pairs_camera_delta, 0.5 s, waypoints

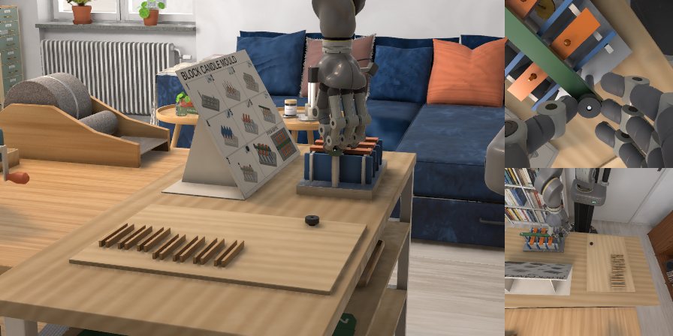R 172 -62 1633, 1 97 26, 46 23 -86, 23, tips 0 -24 176, 30 20 178, 0 22 179, -30 19 178. Camera 1264, -1 -97 -26

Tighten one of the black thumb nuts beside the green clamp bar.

position x=+0 y=+0 z=+0 rotation rx=+0.2 ry=+22.4 rz=+6.0 grip=-18 thumb thumb_x=+0 thumb_y=+19 thumb_z=-7 index index_x=+0 index_y=-8 index_z=-3 middle middle_x=+0 middle_y=-12 middle_z=-5 ring ring_x=+0 ring_y=-9 ring_z=-3
